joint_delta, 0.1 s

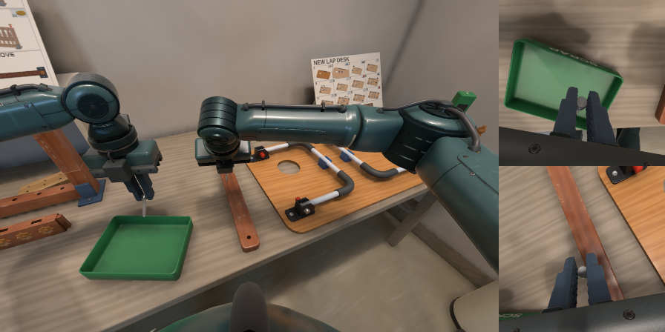R joints 92 8 -89 95 62 -86 81, 499 60 134, 50 6 -86, 12 -99 0, 12. L joints 101 57 -93 117 99 -93 -113, 398 227 141, 0 -1 -100, 12 -99 1, 12. Torso joints 260. Base. Head 0 40. Camera 114 -1 457, 77 0 -64, 0 -100 0

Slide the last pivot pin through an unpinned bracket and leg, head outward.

R500500500500500500500488 L500500500500500500500488 B497472483
